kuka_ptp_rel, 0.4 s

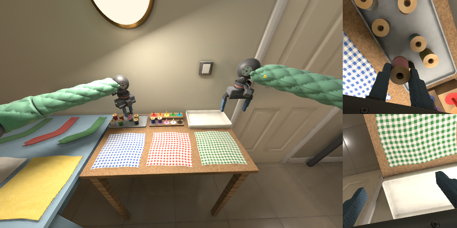R joints 96 67 -85 119 -83 98 -128, 656 -359 195, 0 0 -100, 0 100 0, 110. L joints 84 50 -82 105 87 -94 -76, 769 251 97, 0 0 -100, 76 -65 0, 28. Torso joints 558. Base. Camera 149 -4 533, 81 -3 -58, -4 -100 0

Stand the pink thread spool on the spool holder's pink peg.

R: PTP_REL {A1 0.15, A2 -0.01, A3 0.10, A4 0.00, A5 0.15, A6 0.17, A7 0.03}
L: PTP_REL {A1 1.26, A2 -6.30, A3 -0.13, A4 -0.58, A5 0.80, A6 -1.16, A7 20.24}
L: GRIP(21.4)
SET_torso({t1 -2.1})
